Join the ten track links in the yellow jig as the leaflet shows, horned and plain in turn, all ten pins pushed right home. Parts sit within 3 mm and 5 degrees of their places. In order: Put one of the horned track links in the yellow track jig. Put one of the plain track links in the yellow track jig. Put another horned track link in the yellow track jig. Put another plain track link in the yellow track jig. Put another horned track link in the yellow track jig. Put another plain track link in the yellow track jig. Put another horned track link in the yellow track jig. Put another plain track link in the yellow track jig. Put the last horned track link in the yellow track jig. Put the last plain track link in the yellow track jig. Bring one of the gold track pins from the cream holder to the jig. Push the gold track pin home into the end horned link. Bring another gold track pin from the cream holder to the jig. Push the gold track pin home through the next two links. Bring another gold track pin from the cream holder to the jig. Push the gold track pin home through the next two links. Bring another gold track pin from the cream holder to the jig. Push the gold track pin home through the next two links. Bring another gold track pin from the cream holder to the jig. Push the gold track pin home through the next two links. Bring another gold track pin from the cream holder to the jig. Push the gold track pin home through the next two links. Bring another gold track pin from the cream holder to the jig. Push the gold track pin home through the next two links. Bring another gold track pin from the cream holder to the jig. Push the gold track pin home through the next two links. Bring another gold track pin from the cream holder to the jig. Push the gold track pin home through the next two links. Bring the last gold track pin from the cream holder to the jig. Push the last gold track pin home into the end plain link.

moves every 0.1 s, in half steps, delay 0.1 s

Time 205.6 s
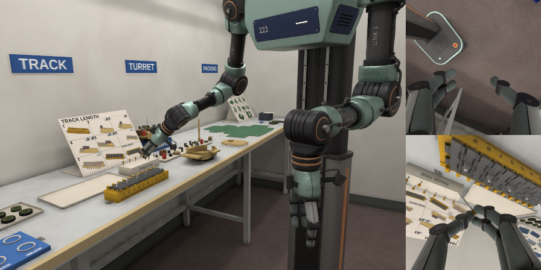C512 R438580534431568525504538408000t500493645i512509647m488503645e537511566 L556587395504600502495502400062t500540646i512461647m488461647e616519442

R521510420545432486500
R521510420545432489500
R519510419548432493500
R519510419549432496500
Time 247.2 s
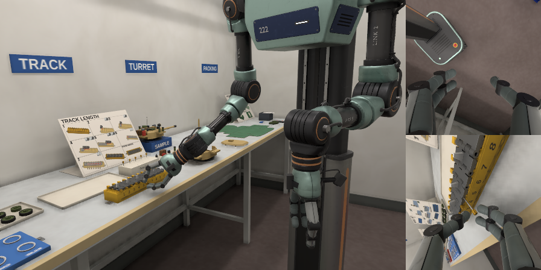C512 R446601513420561499561580503012t500485645i512515646m488513646e544517549 L556587395504600502495502400062t500540646i512461647m488461647e616519442

R503498499502500501500t500499500
R510500494507496500500
R520500486514488499500
R521496480532476500500
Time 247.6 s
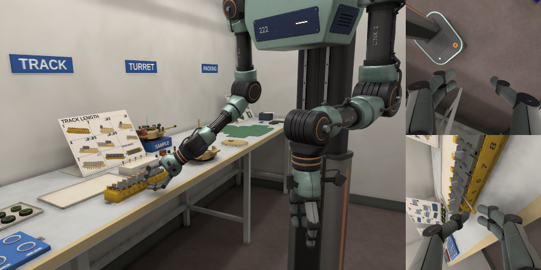C512 R448601511421561499560579513014t500484645i512515646m488514646e545517547 L556587395504600502495502400062t500540646i512461647m488461647e616519442

R517492478547464502500
R508492482555458501500
R504496489553460500500
R500498496535474499500
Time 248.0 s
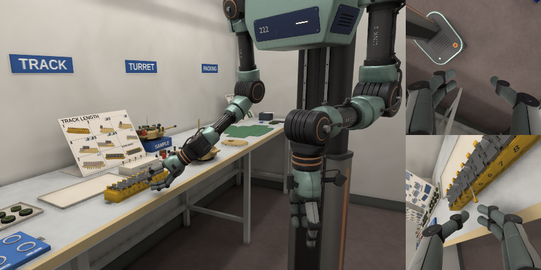C512 R449600507420561500552568552014t500484645i512515646m488514646e548517545 L556587395504600502495502400062t500540646i512461647m488461647e616519442

hold
R500498500502498501500
hold
hold
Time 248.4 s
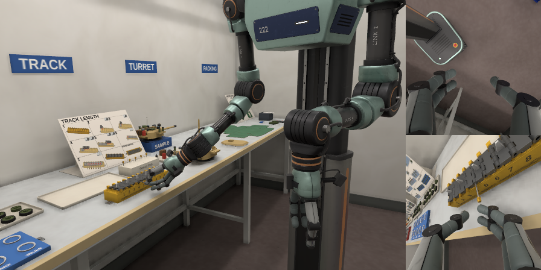C512 R449600507420561500549564559014t500484645i512515646m488514646e547517545 L556587395504600502495502400062t500540646i512461647m488461647e616519442

hold
R496498502
R491498504
R487498506
R488498509
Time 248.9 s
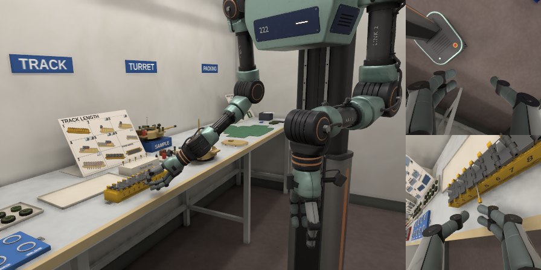C512 R448600507420561500549564559014t500484645i512515646m488514646e546517545 L556587395504600502495502400062t500540646i512461647m488461647e616519442

R489496512
R485494514
R482496515
R480498514
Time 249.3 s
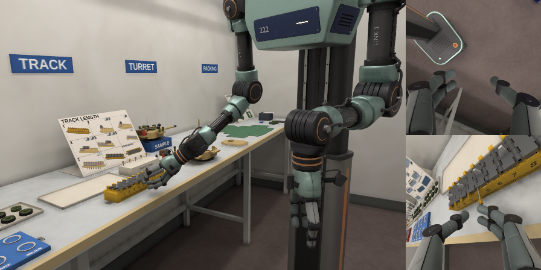C512 R446600509421561500549565559013t500484645i512514646m488514646e544517547 L556587395503600502495502400062t500540646i512461647m488461647e616519442

R478496515
R474496517i500502502
R477500517500500500500i500503502
R477500517
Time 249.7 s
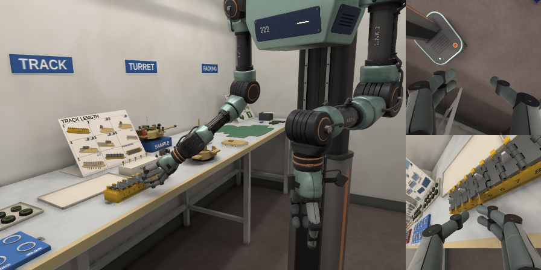C512 R442599511421561500549565558013t500484645i512514646m488514646e542517548 L556587395503600502495502400062t500540646i512461647m488461647e616519442

R478498515i500503502
R481498512i500503502
R487498511i500503502
hold
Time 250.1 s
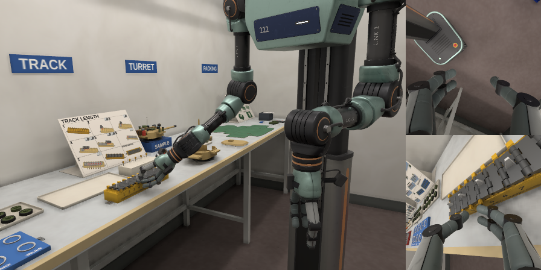C512 R440599512421561500550565558013t500484645i512514646m488514646e540517549 L556587395503600502495502400062t500540646i512461647m488461647e616519442

Ri500504502
hold
R491498508
R504494500i500504502
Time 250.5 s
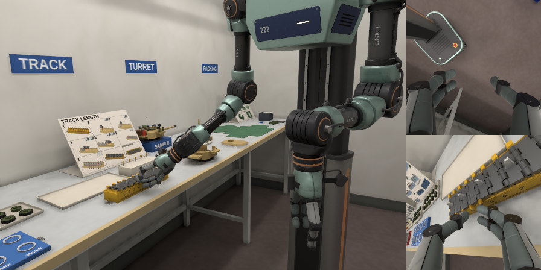C512 R440599512421561500550565558013t500484645i512514646m488514646e540517549 L556587395503600502495502400062t500540646i512461647m488461647e616519442

R515486495501500503500i500504503
R514452499495506501500i500503502
R505416507487516499500
R493418524469534498500i500497498
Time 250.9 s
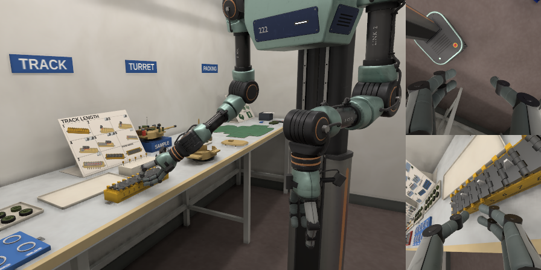C512 R442593512420561501551566555015t500484645i512518649m488514646e544516552 L555587395504600502495502400062t500540646i512461647m488461647e616519442

R483444538452550500500
R475470548444560500500
R471486546443562502500
R471494546444564505500
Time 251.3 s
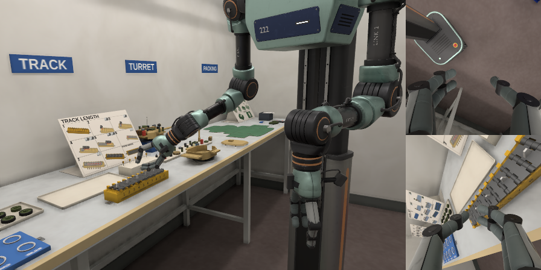C512 R437583521423563510563577502014t500484645i512515647m488514646e540513559 L556587395504600502495502400062t500540646i512461647m488461647e616519442

R473494547445564508500
R478496547447564509500
R477496549446564510500
R475496548447564511500
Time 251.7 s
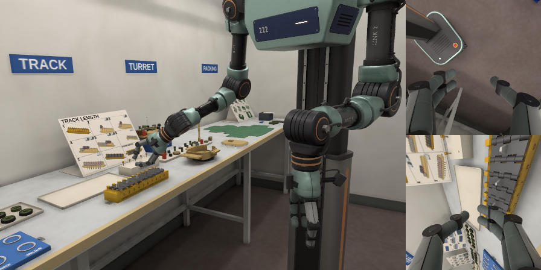C512 R432582530426564519550572452014t500484645i512515647m488514646e534512562 L556587395504600502495502400062t500540646i512461647m488461647e616519442

R473496547448566514500
R476496546450566515500
R475494548448566518500
R475496548451566520500
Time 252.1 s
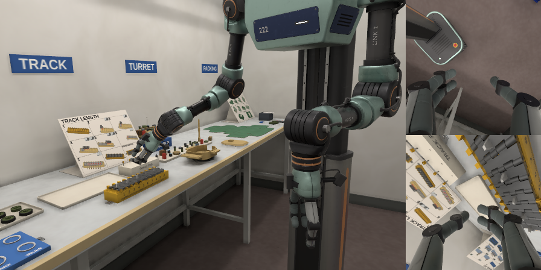C512 R427582540430565529511550414014t500484645i512515647m488514646e527511565 L556587395504600502495502400062t500540646i512461647m488461647e616519442

R475496548452564523500
R476496546454564524500
R476496546453566526500
R476494546454566529500
